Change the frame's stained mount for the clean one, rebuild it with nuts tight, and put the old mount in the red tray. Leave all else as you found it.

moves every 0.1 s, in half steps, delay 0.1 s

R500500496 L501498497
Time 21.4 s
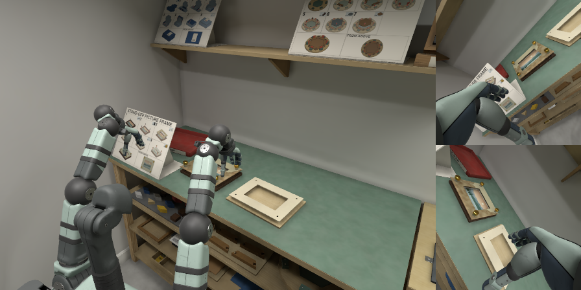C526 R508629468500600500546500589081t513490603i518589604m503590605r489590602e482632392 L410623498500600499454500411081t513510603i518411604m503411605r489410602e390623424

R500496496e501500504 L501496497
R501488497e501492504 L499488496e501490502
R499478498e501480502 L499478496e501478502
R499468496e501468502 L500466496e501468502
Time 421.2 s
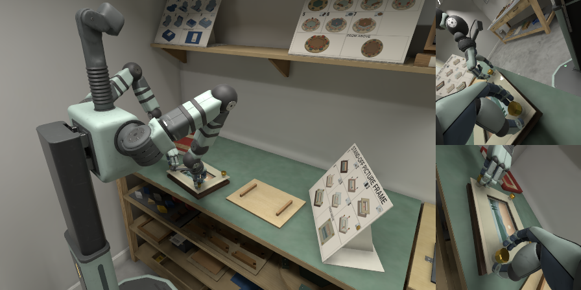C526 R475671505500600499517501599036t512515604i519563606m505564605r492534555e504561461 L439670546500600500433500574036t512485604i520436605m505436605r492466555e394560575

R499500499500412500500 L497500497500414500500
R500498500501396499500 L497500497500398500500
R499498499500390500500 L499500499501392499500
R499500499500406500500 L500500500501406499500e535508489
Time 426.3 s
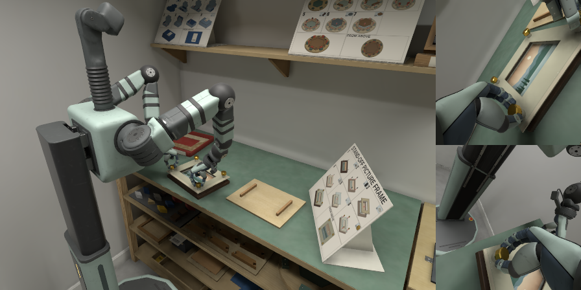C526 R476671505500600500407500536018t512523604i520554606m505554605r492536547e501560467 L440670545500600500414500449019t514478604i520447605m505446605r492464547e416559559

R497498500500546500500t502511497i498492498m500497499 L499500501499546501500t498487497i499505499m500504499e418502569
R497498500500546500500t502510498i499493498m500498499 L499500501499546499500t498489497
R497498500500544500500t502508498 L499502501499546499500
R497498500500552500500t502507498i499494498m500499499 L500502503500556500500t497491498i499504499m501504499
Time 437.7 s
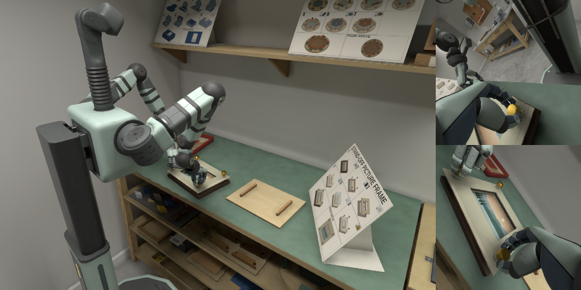C526 R475672505499600500559500581018t510524604i520554605m504555605r492536547e488562486 L439670546500600500475500597019t513477604i520446605m505444605r492464547e406560569

R497498497499548499500 L503500497500548500500
R497500497499566499500 L503500497501564501500
R497500497499584499500 L503500497501584501500
R497498497499598499500 L501500496500598503500
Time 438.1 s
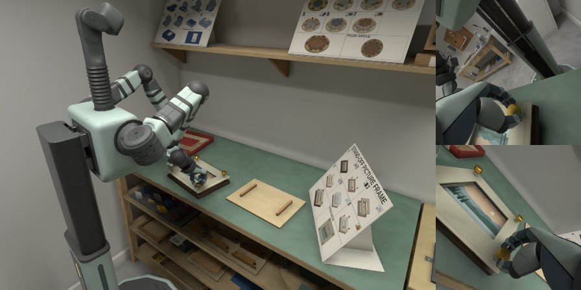C526 R475671505499600500591500541018t511524603i520555605m504555605r492536547e472564497 L439670546501600500526499597019t513476604i520446605m505444605r492464547e417560560

R497498494499604499500e482514513 L501500496500604503500
R497498494499576499500t506515496i498491498m500491497 L503498494500578503500
R497498494497534500500
R496498496 L500500494500508500500
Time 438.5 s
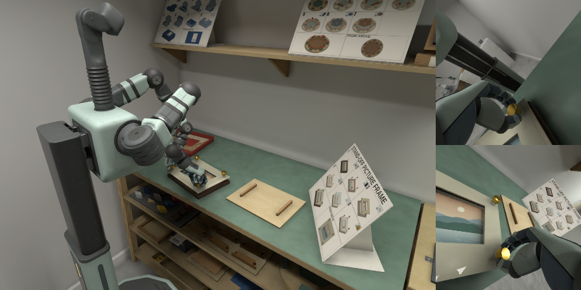C526 R475671505500600501600500490018t513524604i520555605m504554605r492536547e470566499 L439670546500600500571500571019t513476604i520446605m505444605r492464547e428561545

hold
R496500496500500500500t501513496m500493497 Lt498486496i499506498m500506498
R497498497t500506499i499495499m500497499 L500498494t499494498i500503499m500503499
Rt500499500i500499500m500499500 L501498496t500501500i500499500m500501500
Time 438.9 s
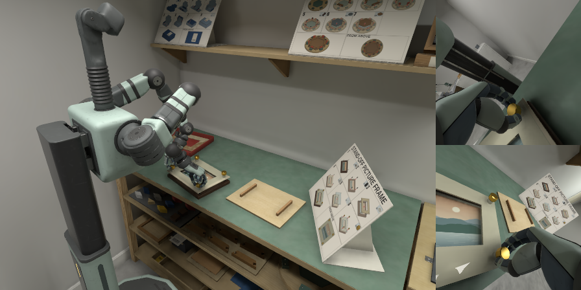C526 R475671505500600500599500489018t514525604i520556606m504555605r492536547e470566499 L439670546501600500571500570019t513477604i520446605m505444605r492464547e428561545

Ri500501500m500501500 Lm500499500
Rt500499500 L501498496i499499500
R498500496500468500500t500499500i500500499 L501498499501468501500t500501500m500499500
R500500497500424500500t500498500i500501500m500501500 L500500497501424501500t500502500i500498500m500498500
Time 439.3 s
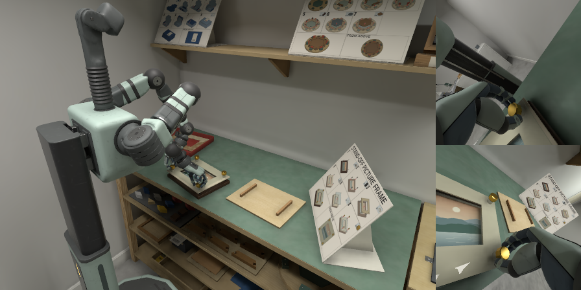C526 R475671505500600500600500498022t514523604i520558606m504557605r492536547e470566499 L440670546500600500565500576023t513478604i520443605m505442605r492464547e427561548

R499498499499404499500t500494500i500505500m500506500r500500501e538502483 L499500499500404500500t500506500i500494500m500495500r500501501
R497498500499408499500t500493500i500507500m501508500r500499504e566508468 L497498500499406499500i500492500m500495500r500501504
R500500497500418500500t499494500i500504499r500499504 L497498500500418500500i500495500m500496500r500501504
R501500496501436501500i500501500m501502500r500499505e564484450 L500498497500436500500r500501505
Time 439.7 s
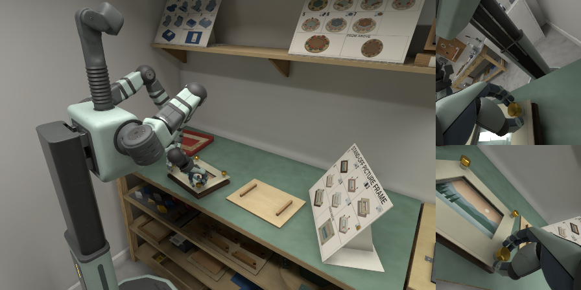C526 R475671505500600499576501565035t513516604i520564605m505564605r492535551e480566493 L440670546500600500497500600035t513484604i520436605m505437605r492465550e412560564

R501498496503450500500r500499504e554476449 L500498494500450500500t500501501r500501505
R498498496500456500500r500499504e558478439 L498498496500458500500
R499498499500458500500e567482423 L499498499501460499500
R499498499500456500500e570490415 L499500499501458499500r500500501
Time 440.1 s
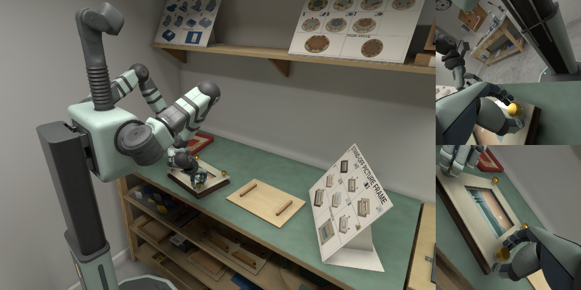C526 R475672504500600499554501584036t513515604i520564606m505564605r492534555e492561481 L440670546500600500468500595036t513485605i520436605m505437605r492466555e404560570

R499498499500454500500e568500408 L499500499500456500500
R499498499501454501500 L499498499500456500500
R500498500501452501500 L499498499501454499500
R499498499500452500500 L499498499501454499500e469504518
